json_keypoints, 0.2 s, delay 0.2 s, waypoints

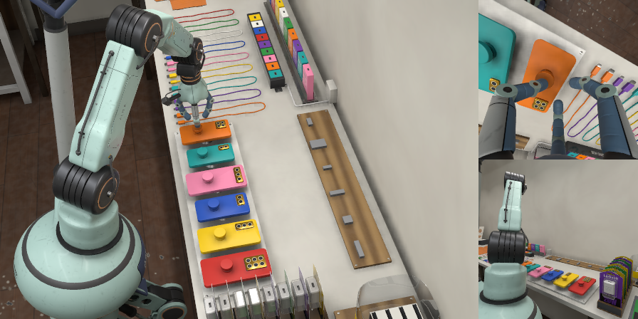R 259 397 80, 1 -1 -100, 6 100 -1, 40, tips 0 -27 145, 25 14 147, -25 14 147. Base. Camera 205 -1138 1458, 8 69 -72, 98 -17 -6
{"arm": {"points": [258.7, 399.1, 199.5, 257.6, 367.2, 79.9, 261.4, 427.5, 79.1], "thumb": [0.0, -26.9, 144.6], "index": [25.1, 14.3, 146.9], "middle": [-25.0, 14.4, 146.8]}, "base": [0.0, 0.0, 0.000]}

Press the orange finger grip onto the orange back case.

{"arm": {"points": [259.4, 399.2, 182.5, 258.0, 366.6, 62.7, 261.3, 430.3, 62.3], "thumb": [0.0, -32.6, 149.1], "index": [24.9, 14.3, 146.9], "middle": [-24.8, 14.4, 146.8]}, "base": [0.0, -0.4, 0.000]}
